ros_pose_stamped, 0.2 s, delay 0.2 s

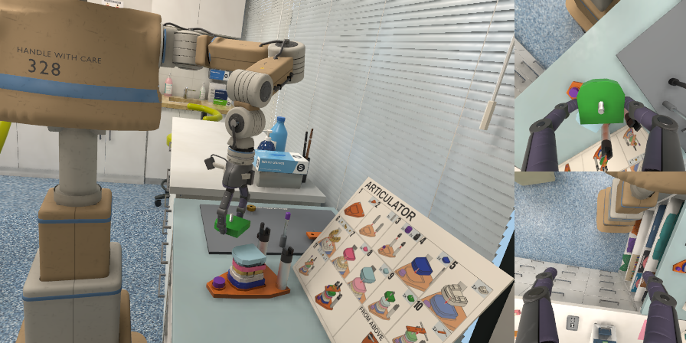R 285 -197 424, 0 0 -100, 0 100 0, 126, tips 0 -74 146, 0 74 147. L 373 355 134, 0 0 -100, -73 68 0, 62, tips 0 41 146, 0 -38 147. Base. Camera 1106 102 509, -88 36 -30, 33 93 15
right_pose: {position: {x: 0.2852, y: -0.1967, z: 0.4243}, orientation: {x: 0.000, y: -1.000, z: 0.000, w: 0.001}}
right_gripper: {position: 0.1261}
right_thumb: {thumb_x: 0.0000, thumb_y: -0.0744, thumb_z: 0.1461}
right_index: {index_x: 0.0000, index_y: 0.0736, index_z: 0.1467}
left_pose: {position: {x: 0.3734, y: 0.3552, z: 0.1336}, orientation: {x: -0.398, y: 0.917, z: 0.000, w: 0.003}}
left_gripper: {position: 0.0622}
left_thumb: {thumb_x: 0.0000, thumb_y: 0.0410, thumb_z: 0.1459}
left_index: {index_x: 0.0000, index_y: -0.0378, index_z: 0.1466}
base: {forward: 0.0000, left: 0.0000, turn_left: 0.000}

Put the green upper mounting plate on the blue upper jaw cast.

right_pose: {position: {x: 0.2854, y: -0.1965, z: 0.4240}, orientation: {x: 0.000, y: -1.000, z: 0.000, w: 0.002}}
left_pose: {position: {x: 0.4083, y: 0.3707, z: 0.1309}, orientation: {x: -0.650, y: 0.760, z: 0.001, w: 0.007}}
left_gripper: {position: 0.0468}
left_thumb: {thumb_x: 0.0000, thumb_y: 0.0259, thumb_z: 0.1438}
left_index: {index_x: 0.0000, index_y: -0.0167, index_z: 0.1425}
base: {forward: 0.0000, left: 0.0001, turn_left: 0.000}
